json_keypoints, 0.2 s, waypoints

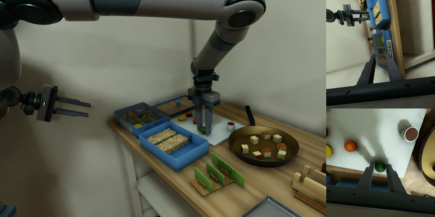R 398 -600 35, 0 0 -100, -75 -66 0, 35. L 375 -139 158, 42 -79 -44, -25 37 -89, 30. Base. Camera -441 -532 512, 91 10 -41, 7 -99 -9
{"right": {"points": [398.2, -600.0, 154.7, 418.7, -581.8, 34.6, 377.2, -618.3, 34.7]}, "left": {"points": [324.6, -43.9, 210.9, 368.9, -129.5, 135.1, 381.2, -148.1, 179.9]}, "base": [0.0, 0.0, 0.000]}

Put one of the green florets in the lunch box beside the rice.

{"right": {"points": [398.5, -600.9, 155.0, 418.1, -583.3, 35.1, 378.9, -617.9, 35.0]}, "left": {"points": [324.8, -43.3, 210.8, 369.0, -128.9, 135.1, 381.5, -147.5, 179.8]}, "base": [-0.1, 0.4, 0.001]}
